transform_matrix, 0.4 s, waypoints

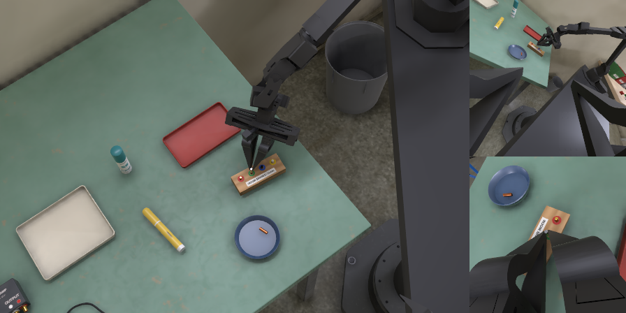R 484 -76 45, 21 59 -78, 94 -35 -1, 4. L 255 268 242, 41 -83 -39, -75 -55 38, 66. Camera 424 454 1250, 8 -41 -91, -100 -4 -7
right matrix: 0.276 0.937 0.215 0.484 0.729 -0.349 0.589 -0.076 0.627 -0.006 -0.779 0.045; gripper: 0.004
left matrix: 0.524 -0.747 0.408 0.255 -0.137 -0.547 -0.826 0.268 0.841 0.377 -0.389 0.242; gripper: 0.066

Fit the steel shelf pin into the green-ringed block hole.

right matrix: 0.277 0.936 0.219 0.485 0.729 -0.353 0.587 -0.076 0.626 -0.002 -0.780 0.042; gripper: 0.000
left matrix: 0.525 -0.747 0.407 0.255 -0.138 -0.546 -0.826 0.268 0.840 0.378 -0.390 0.242
